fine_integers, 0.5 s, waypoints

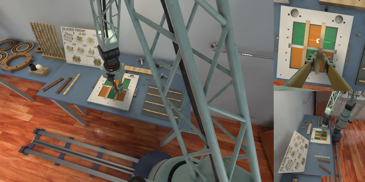R 482 479 896, 0 0 -100, 0 -100 0, 21. Base. Camera 49 227 1581, 55 13 -82, 24 -97 0
48209,47928,89584,-31374,37,48,2101,0,0,0

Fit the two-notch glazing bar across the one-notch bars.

48212,47958,90407,-31376,10,26,3199,1,9,0
